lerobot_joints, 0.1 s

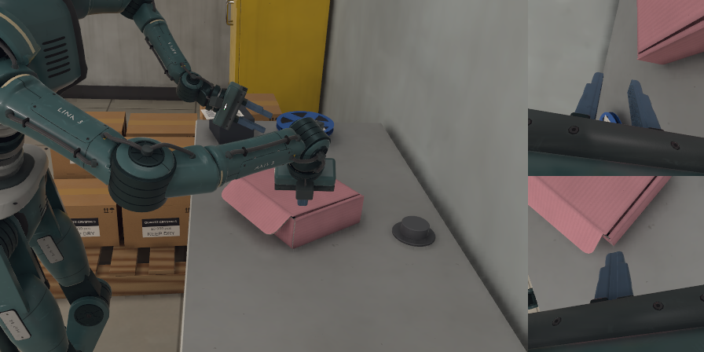R joints 67 30 -70 67 92 -67 -55, 589 -112 157, 10 50 -86, 99 -13 5, 0. L joints 76 63 -117 110 -27 -41 32, 543 272 158, 91 -16 -37, -38 -3 -92, 32. Torso joints 478. Base. Camera 400 -1088 743, 10 87 -48, 100 -8 5
{"right_j1.pos": 66.7, "right_j2.pos": 30.0, "right_j3.pos": -70.5, "right_j4.pos": 67.0, "right_j5.pos": 91.8, "right_j6.pos": -67.3, "right_j7.pos": -54.7, "right_grip.pos": 0, "left_j1.pos": 76.0, "left_j2.pos": 63.3, "left_j3.pos": -116.6, "left_j4.pos": 110.2, "left_j5.pos": -27.0, "left_j6.pos": -41.3, "left_j7.pos": 31.8, "left_grip.pos": 29, "t1.pos": 478.4, "forward.pos": 0.0, "left.pos": 0.0, "turn_left.pos": 0.0}

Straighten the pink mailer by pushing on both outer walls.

{"right_j1.pos": 63.4, "right_j2.pos": 28.8, "right_j3.pos": -68.7, "right_j4.pos": 64.4, "right_j5.pos": 91.5, "right_j6.pos": -61.3, "right_j7.pos": -66.1, "right_grip.pos": 0, "left_j1.pos": 77.9, "left_j2.pos": 59.8, "left_j3.pos": -118.5, "left_j4.pos": 105.3, "left_j5.pos": -20.1, "left_j6.pos": -36.4, "left_j7.pos": 27.1, "left_grip.pos": 2, "t1.pos": 478.3, "forward.pos": -0.1, "left.pos": -0.1, "turn_left.pos": 0.0}
